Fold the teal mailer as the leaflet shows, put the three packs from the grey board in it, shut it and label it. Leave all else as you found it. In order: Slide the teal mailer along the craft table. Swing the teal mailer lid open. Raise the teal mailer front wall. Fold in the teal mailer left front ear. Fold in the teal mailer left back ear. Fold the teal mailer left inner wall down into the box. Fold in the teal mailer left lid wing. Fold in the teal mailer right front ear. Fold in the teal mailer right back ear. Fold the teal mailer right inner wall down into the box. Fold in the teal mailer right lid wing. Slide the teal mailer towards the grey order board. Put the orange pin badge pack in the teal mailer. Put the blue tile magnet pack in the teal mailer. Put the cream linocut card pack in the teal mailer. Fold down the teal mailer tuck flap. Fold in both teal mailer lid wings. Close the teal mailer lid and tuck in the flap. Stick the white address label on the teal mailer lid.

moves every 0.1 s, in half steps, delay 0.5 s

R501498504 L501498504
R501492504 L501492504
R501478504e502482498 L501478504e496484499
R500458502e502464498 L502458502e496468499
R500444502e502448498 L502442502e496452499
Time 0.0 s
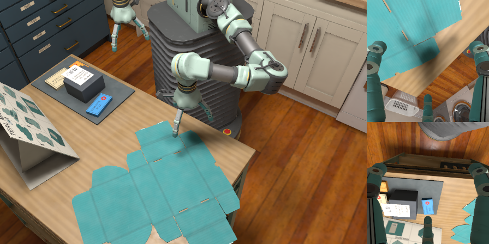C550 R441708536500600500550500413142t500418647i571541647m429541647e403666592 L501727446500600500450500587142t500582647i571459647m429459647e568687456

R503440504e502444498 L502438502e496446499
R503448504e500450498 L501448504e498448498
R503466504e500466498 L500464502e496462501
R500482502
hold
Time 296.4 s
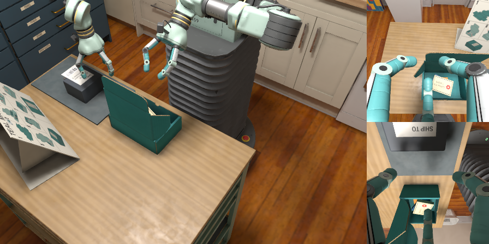C550 R418717499514598490590491542102t500434647i547527647m451529647e393661574 L478672443456565438411462524044t500530646i526485647m474485646e561631440

R504498499
R506498497
hold
hold
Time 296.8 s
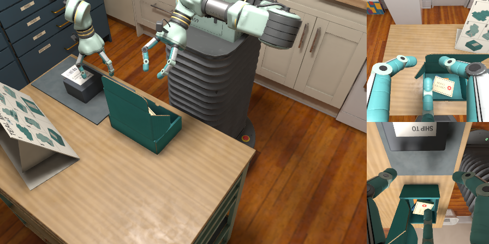C550 R418717499514598490590491542102t500434647i547527647m451529647e393661574 L478671443455564438411462524044t500530646i526485647m474485646e562631440

hold
hold
R498494484496504486500t500513500i493496500m507496500 L466500499
R494492469490506471500t500517500i490494500m510494500 L429502496
R490490453486508457500i490494500m510494500 L396504494500502500500
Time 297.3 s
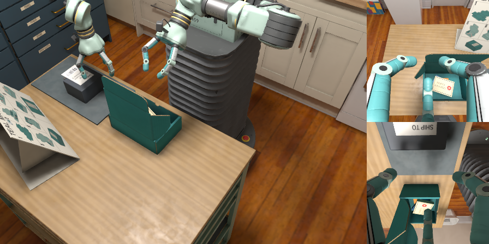C550 R419717498514598490590491542102t500434647i547527647m451529647e394661573 L478671443455564438411462524044t500530646i526485647m474485646e562631440

R487492447485508452500t500509500i490494500m510494500 L382506494
R488492445485510452500t500505500i489494500m510494500 L382506492
R490490445485510452500t500507500i495497500m510494500 L387506487
R492490445485510452500t500512500i495497500m504497500 L403510471
R492490445487508451500t500512500i497498500m504497500 L421514456
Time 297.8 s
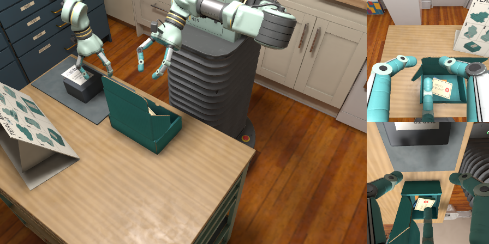C550 R418716493528595485590480540077t500450647i538522647m460523647e393664573 L467672442455565438411462524044t500530646i526485647m474485646e554632441

R492492443487508449500t500503499i493496498m506497498 L450526460e466526503
R492492443489506449500t500511496i482489493m519489493 L476534475e484520498
R492492443489506449500t500504499i496497499m504498499 L503532504
R493492448490506453500t500512498i490495497m509495497 L519524524
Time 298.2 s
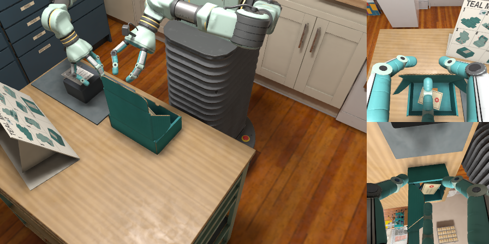C550 R417715485548584477584462538060t500458647i531518647m469518647e393670569 L451673441456565438411462525044t500530646i526485647m474485646e540634444

R497494462491506465500t500497502i507505503m493504503 L531518538m497498501
Rt500497502i509505503m492505503 L534518542m493496502
L534520542m490494503
R502498498i506503501 L534522542m487493504
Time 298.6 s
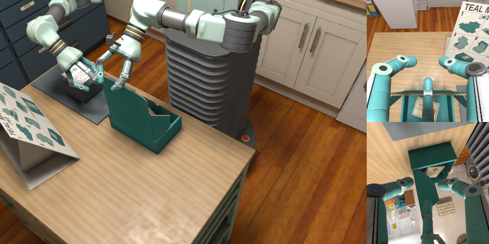C550 R415714476569566470572442538033t500469644i519511643m481511643e395677562 L444678436455564438411462525042t500530646i526485647m477487646e536637445

L534526542m485492504
L536528540m482491505
L533534538m480490505
L531538536m478489505e493498505
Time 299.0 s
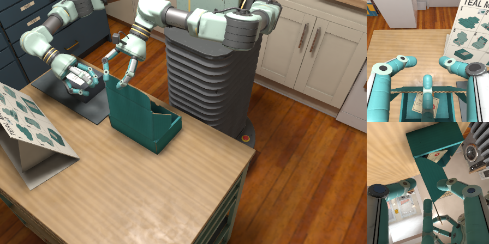C550 R415713471577554466564433539048t500467647i528516647m473516647e397681556 L449679443455564438411461525037t500530646i526485647m483490644e537635445

L529542534m477488504e491492509
L527542533m481490503e489492510
L529536534
L531536536m494497500
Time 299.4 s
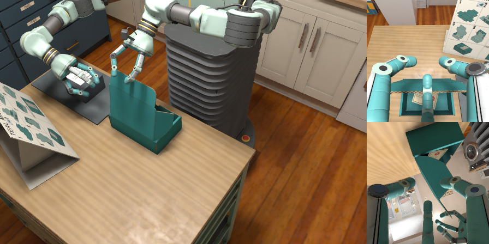C550 R415713471577554466564433539050t500467647i529516646m472517647e397681556 L454681449455565439411461525038t500530646i526485647m483490644e538634445

L529540532m498499499
L526546529498500500500m500500499e480508505
L522550525494500503500m501500499e475500511
L521550523491500507500m501500500e467488525
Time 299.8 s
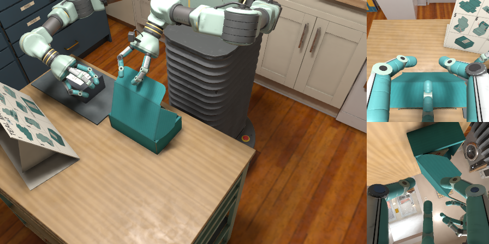C550 R414713471577554466563433538050t500467647i529516646m472517647e397681556 L457687453455565439411462525052t500530646i526485647m464480649e537632447

L519552522484500512500m500499500e453480539
L517554520476500515500m498498501e432464566
L510556513472500518500m497498501e405434616
L504552501472500518500e387418665
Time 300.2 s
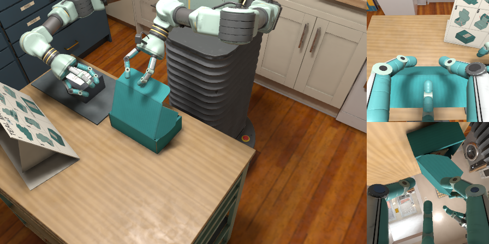C550 R415713471577554466564433539050t500467647i529516646m472517647e397681556 L460694458455564438411461525048t500530647i526485647m469483647e534633448

L503536494480500515500m492495503e409434648
L505516491491500507500m491495503e450460594
L514488502507498495500m490494503
L522458515520498485500m496498501
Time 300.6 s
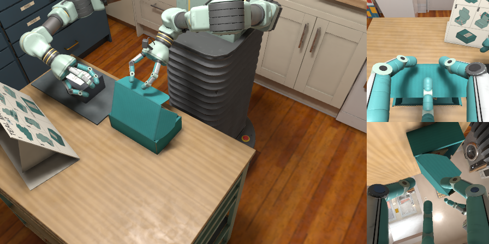C550 R415713471577554466564433539050t500467647i529516646m472517647e397681556 L462702461450553432414458530042t500530647i526485647m478487645e525627457

L523424519531498478500m502502499
L517398518537500475500m504503499
L510382513539500473500
L503380510539502475500
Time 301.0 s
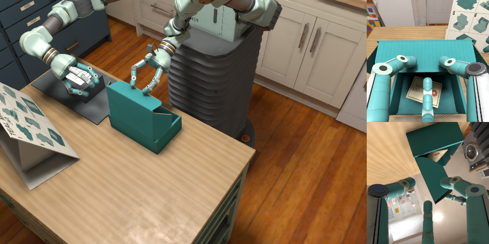C550 R414713471577554466563433539050t500467647i529516646m472517647e397681556 L462706461447545428417456533047t500530647i527486647m471483648e515618476

L501410506530502482500
L501448504
hold
L504494501
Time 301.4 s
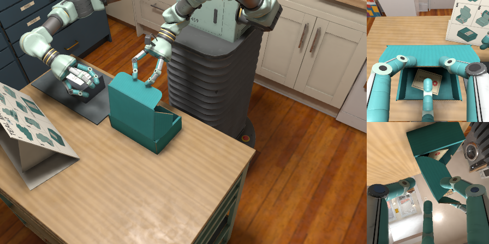C550 R415713471577554466564433539050t500467647i529516646m472517647e397681556 L465693463456563437411462525046t500530647i526485646m472484647e532607471

hold
hold
hold
hold
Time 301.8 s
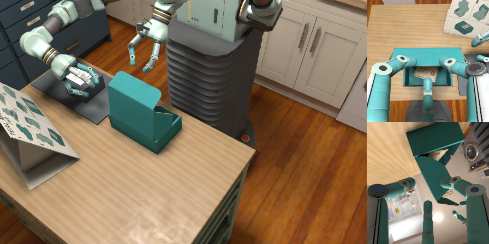C550 R415713471577554466564433539050t500467647i529516646m472517647e397681556 L465683464461574446408467521045t500530647i526485646m473485647e543603469

R506496501
L504498499
hold
hold
R506496499 L523504489518490512500t500503500i503499500m498499500
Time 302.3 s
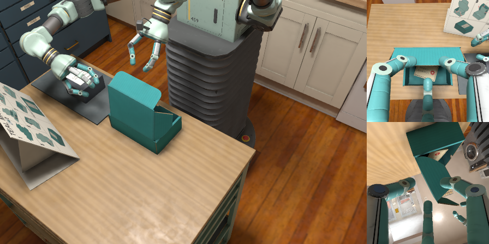C550 R415713471577554466564433539050t500467647i529516646m472517647e397681556 L465682464461574446408467521045t500530647i526485647m473485647e543603469

R508496499 L539512476535482521500
R512496496 L554518464553474531500i502499500e598558402
R515496494498498502500 L559522460559470534500
R514498496 L559520460561470534500
R512498498 L559520460561468532500
R510498499 L557520460562468528500
R510496499 L557522460564468526500
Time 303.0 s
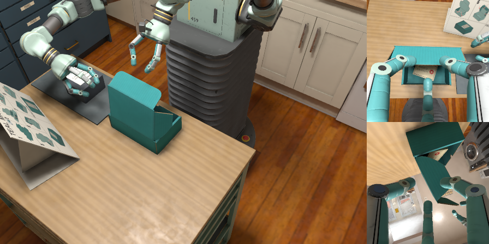C550 R415713471577554466564433539050t500467647i529516646m472517647e397681556 L468684462459577451410459512049t500533647i528484647m472484647e551607460

R512496496498500502500 L557522460565468521500
R512496496 L559522460565468519500
R512498496 L559522460567468515500
R512498498 L557522460566468513500
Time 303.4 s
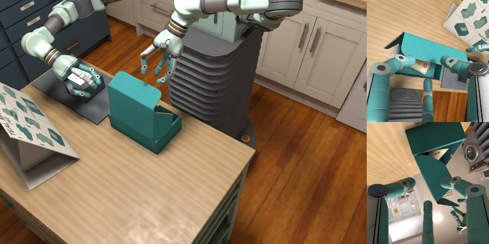C550 R417713470577554466564434540050t500467647i529516646m472517647e397681556 L476687456451582471419445482050t500533647i528484647m471484647e570620446

R510498499498500500500 L557522460568468509500
R510498499 L555522460570468507500
R510498499 L551522461569470501500e554566497
R510498499 L545524460570470498500e536556497
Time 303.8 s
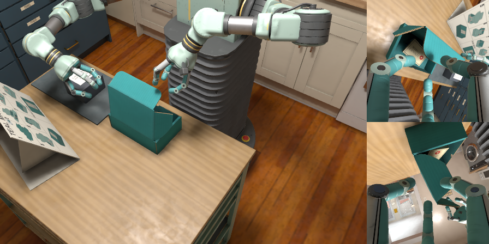C550 R418713469577555466564435540050t500467647i529516646m472517647e397681556 L485691450445583491431448449050t500533647i528484647m471484647e588636439

R510496499498498502500 L530526456570472493500
R510496499 L518528453569472491500
R510496497 L501528449569474487500
R510498497498500500500 L489530449569476485500
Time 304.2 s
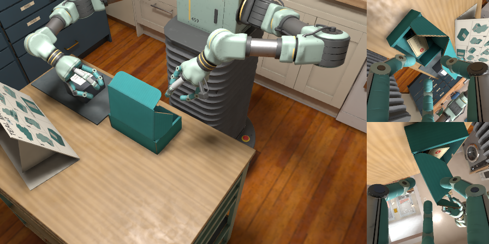C550 R419713469576555466564435540050t500467647i529516646m472517647e397682556 L494695444440580511445470422050t500533647i528484647m471484647e601649437

R510498497 L479532446568478481500
R510498499498500500500 L472534445568478481500
R510498499 L465538438566480481500
R510498501 L457544437560480482500
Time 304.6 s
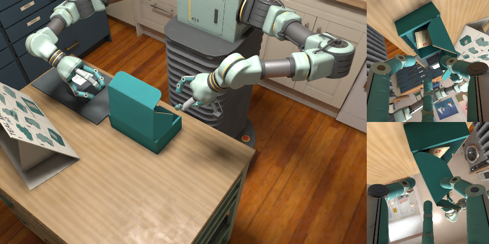C550 R421713468576555466565436541050t500467647i529516646m472517647e397682556 L498699437440574531458504409050t500533647i528484647m471484647e602656436

R510498499498500500500 L435546465543486488500
R512498496 L417544499
R521496491 L417530529
R532496484 L430514538
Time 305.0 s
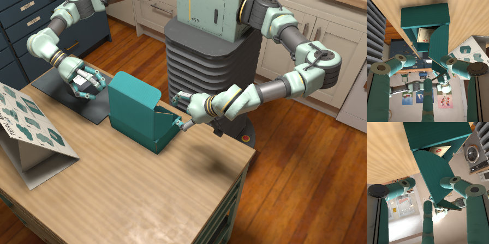C550 R422713467576555466565436542050t500467647i529516646m472517647e397682555 L495704429442564550472542414050t500533647i528484647m471484647e590662432

R542496480498500502500 L449504537
R545498478 L460500536
R544498482497500505500 L468500535496500503500
R543500488493500505500 L477500535493500505500i500499500
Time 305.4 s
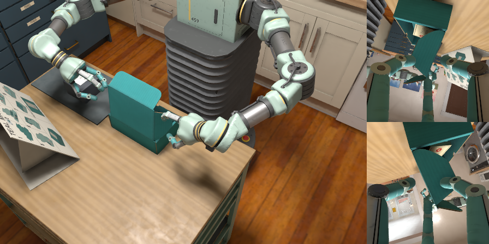C550 R423713466576555465565437542050t500467647i529516646m472517647e397682555 L485712423442555560481563424050t500533647i528484647m471484647e575668429

R539504507484500512500 L492504542484500512500e522494501
R540508525474500518500e485512551 L510508547474500518500e553496501
R537510537467500523500i499501501 L523510547467500523500
R534512540463500525500 L526512545463498525500
